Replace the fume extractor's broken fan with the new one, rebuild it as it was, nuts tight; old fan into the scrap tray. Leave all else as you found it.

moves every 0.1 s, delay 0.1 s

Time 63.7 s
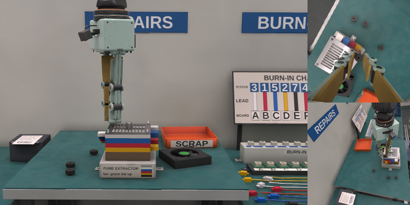C509 R473549497500600500456500590028e540375459

R500500500500500500492
hold
hold
hold
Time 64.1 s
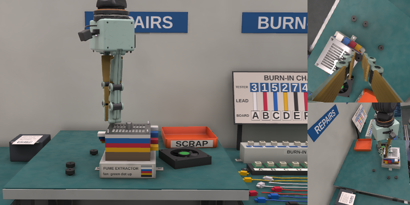C509 R473549497500600500456500590022e540375459

hold
R500499500
R500498500
R500497500
R500497500
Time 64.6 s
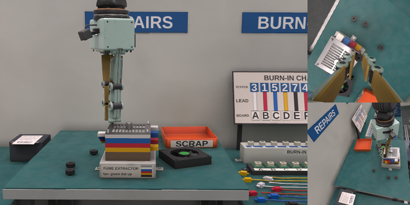C509 R473548497500600500456500590021e541375459

R500498500
hold
hold
R499491500500502500500
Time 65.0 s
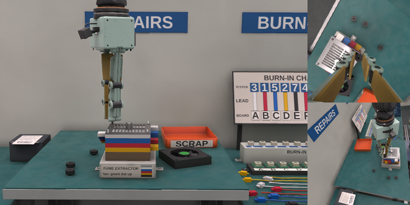C509 R473548497500600500456500590021e541374459

R494483500500504500500
R476483502500507500500
R458494505500511500500
R449506507500513499500
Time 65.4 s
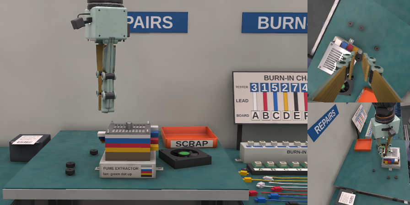C509 R466542498499600500463500593021e541373458

R451516506500513500500
R464533504500513501500
R481548502501514502500
R493555501501514502500
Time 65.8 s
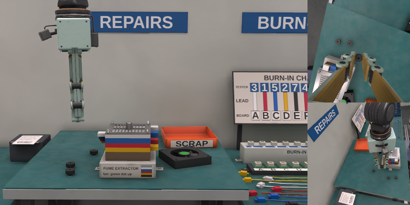C509 R449551499502600499482501598021e529388459

R498554500501513502500
R500546501501509502500
R500535500501505502500
R500521500
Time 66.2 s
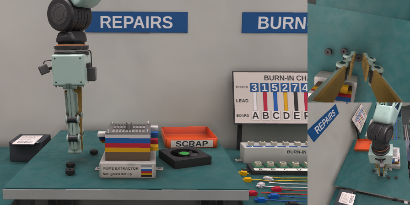C509 R448572500501600500498500600021e521402463

R500512500
hold
hold
hold
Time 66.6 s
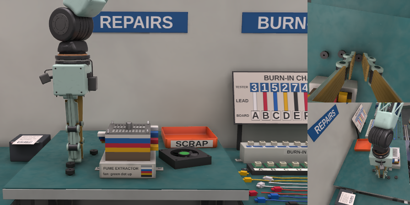C509 R448576500500600500499500600021e519405464

hold
R501501500500501500510
hold
R500500500
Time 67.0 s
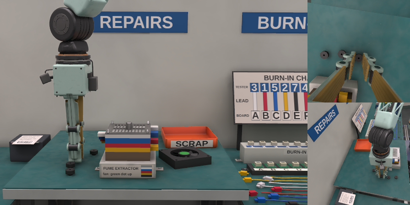C509 R448577500500600500500500600022e519405464

hold
hold
hold
R500489500
R500475500
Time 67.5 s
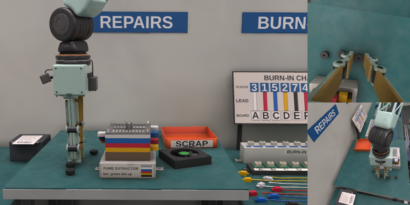C509 R448577500500600500500500600032e519405464

R500460500
R500453500500500500540
R502450499499500500540
R505451498499500499540
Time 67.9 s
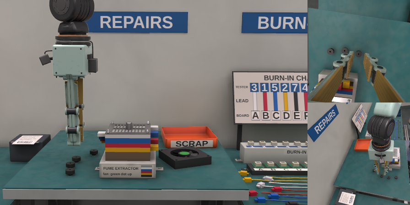C509 R448562500499600501500499600034e524395461

R513461495500500499540
R522471491500500499540
R531483488499500499540
R535493487499500499538
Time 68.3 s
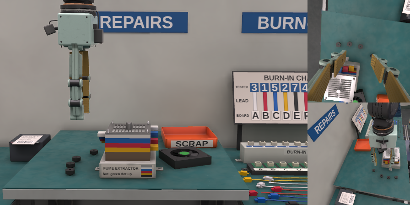C509 R453544497499600501500499600083e533381457

R537499485
R537499485
R537499485
R536501485
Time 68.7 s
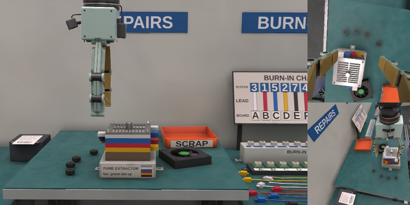C509 R469542491498600501500499600121e541371454

R534506486
R529512489
R518526493
R506538497
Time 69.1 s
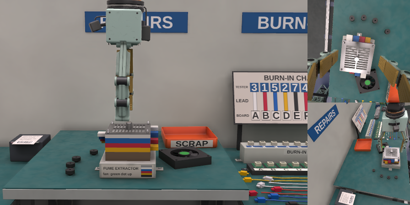C509 R483545486498600501500499600121e547365452

R500538500
R500528500
R500517500
R499512500
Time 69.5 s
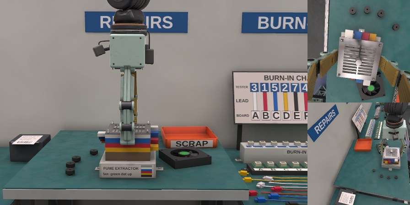C509 R485559485500600500500500600120e540374456

R500505500
hold
hold
hold
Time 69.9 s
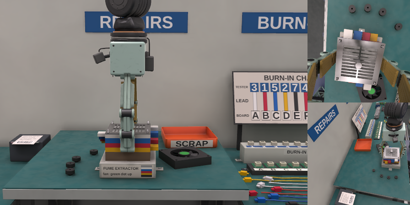C509 R485562485500600500500500600121e538376457

R500500500500500500483
hold
hold
hold
hold
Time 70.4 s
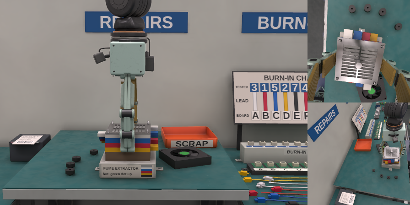C509 R485562485500600500500500600108e538376457

hold
R500498500500500500496
R500494500
R500487500
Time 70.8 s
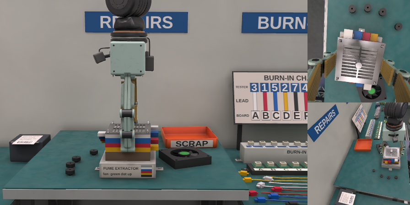C509 R485562485500600500500500600107e538376457

R500480500
R499475500
R499474500
R500476500
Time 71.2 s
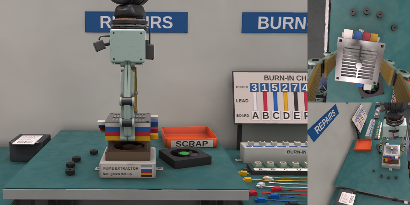C509 R485554485500600500500500600107e542371455

R500478500
R500485500
R500492500
hold
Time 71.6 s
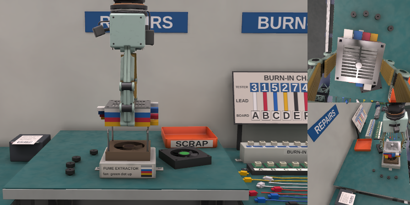C509 R485546485500600500500500600107e546366453

hold
hold
R500495510
R499491521
R498492535
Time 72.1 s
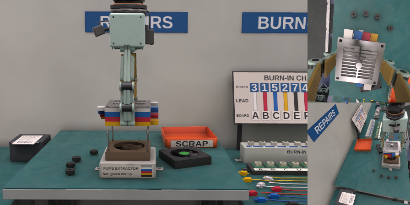C509 R485546486500600500500500600107e547366453

R498497545
R498500550
R498499550
R498499550
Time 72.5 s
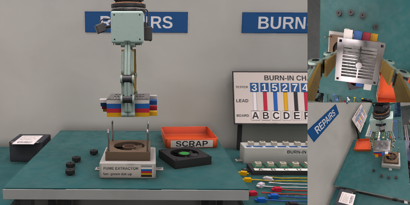C509 R484544504500600498500502600107e548370464

R498502548
R498516540
R498530530
R499542516
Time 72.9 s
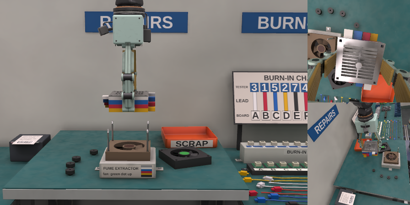C509 R483547524500600498500502600107e548378475

R500546504
R500546499
R500542498
R500531499
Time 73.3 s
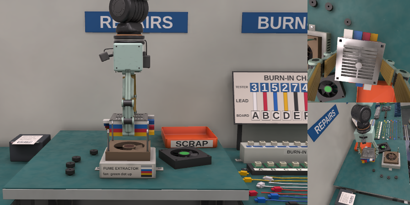C509 R483566528500600499500501600107e541391482

R500520499
R501510499
R500507499
hold
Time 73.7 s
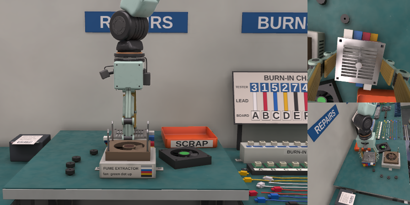C509 R483577528500600500500500600107e538397485

hold
hold
hold
R501500500500500500511
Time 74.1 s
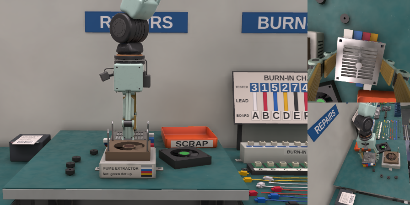C509 R482578528500600500500500600107e538398485

hold
hold
hold
R500500500
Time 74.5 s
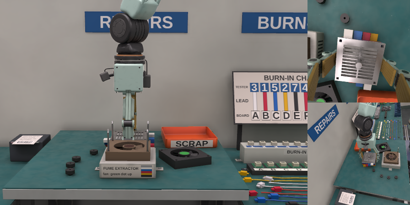C509 R483578528500600500500500600119e538398485

hold
hold
R500489500
R500476500
R500461500
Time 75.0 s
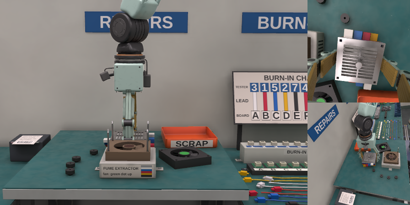C509 R483577528500600500500500600118e538397485

R500453500
R500447500
R500447497
R500455485
